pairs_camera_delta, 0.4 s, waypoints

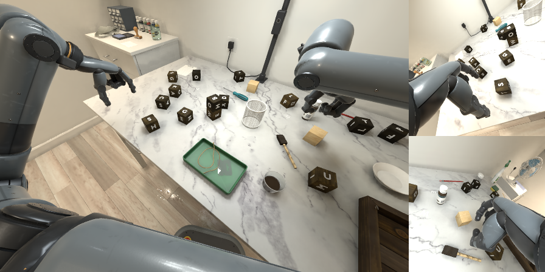R 357 -74 437, 2 59 81, 99 8 -8, 8, tips 17 29 108, 26 64 109, 6 44 75, -13 40 67. L -292 -143 469, -1 65 76, -49 66 -57, 54, tips 17 1 123, 28 -94 125, 6 -44 75, -13 -40 67. Base. Head 13 50. Camera 441, 0 -65 -76

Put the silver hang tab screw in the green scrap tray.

R: position x=+0 y=+0 z=+0 grip=-1 thumb thumb_x=+0 thumb_y=+0 thumb_z=+0 index index_x=+0 index_y=+0 index_z=+0 middle middle_x=+0 middle_y=+0 middle_z=+0 ring ring_x=+0 ring_y=+0 ring_z=+0 | L: position x=+0 y=+0 z=+0 rotation rx=+0.1 ry=+0.0 rz=+0.0 grip=-1 thumb thumb_x=+0 thumb_y=-1 thumb_z=+0 index index_x=+0 index_y=+0 index_z=+0 middle middle_x=+0 middle_y=+0 middle_z=+0 ring ring_x=+0 ring_y=+0 ring_z=-1 | base forward=+0 left=+0 turn_left=-14.4
